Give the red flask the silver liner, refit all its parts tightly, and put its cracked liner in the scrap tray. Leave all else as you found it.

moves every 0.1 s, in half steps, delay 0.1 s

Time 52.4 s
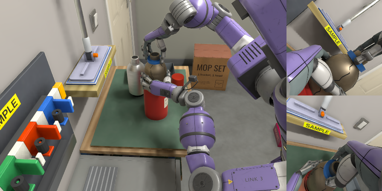C539 R504609445500600500418500557052t515514624i521579625m504582625r488575622e571586484 L505627445483500599599500517090t515506624i520399626m504405625r487404622e539648331

Li500525503m501515499r501508500
Lt501451498
R500494498
R500488498
R500480498
R500472500
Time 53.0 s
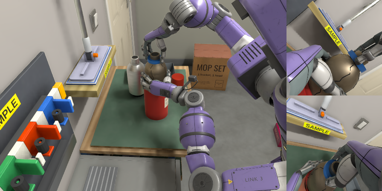C539 R504608445500600500418500557052t516514625i521579625m504582625r488575622e571585484 L505627445483500599599500517090t516508624i521401626m504406626r488406622e539648332

R500462500
R500454500
R500452500
R500456500
R502472500 Lt501450498i500522503m500513499
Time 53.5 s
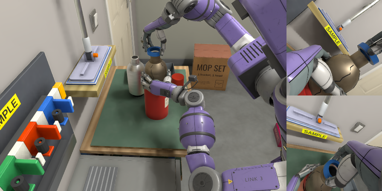C539 R504598445500600500418500557052t516514624i521579625m504582625r488575622e570581483 L505627445483500599599500517090t515508624i521401626m504407626r488406622e539648332

R500488500
R500498500
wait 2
Lt504450498i499521502r500508501
R499500502
R488500519
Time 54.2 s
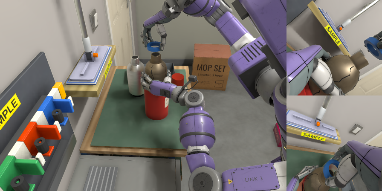C539 R504595445500600500418500557052t516514624i521579625m504582625r488575622e570579482 L505627445483500599599500517090t513508623i521402627m504407626r488406622e539648332

R477500539
R466502560
R460504572
R460514572
R461528565
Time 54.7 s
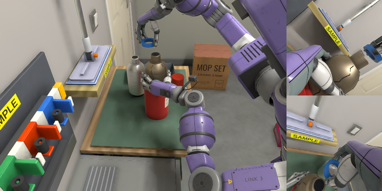C539 R498595456500600500418500557052t516514624i521579625m504582625r488575622e571581483 L505627445483500599599500517090t514509623i521401626m504407626r488406622e539648332

R465542558
R469552551
R471560550
R473560550 Lt505450499r500507500
R471562550
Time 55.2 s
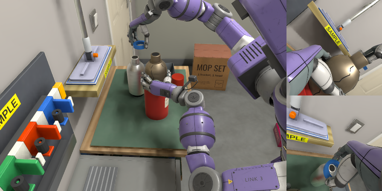C539 R488606471500600500418500557052t516514624i521579625m504582625r488575622e572587485 L505627445483500599599500517090t514509623i521401626m504407626r488406622e539648332

R473558548
R477550541t502542486
R483538531
R490520517
R497506505500502500500
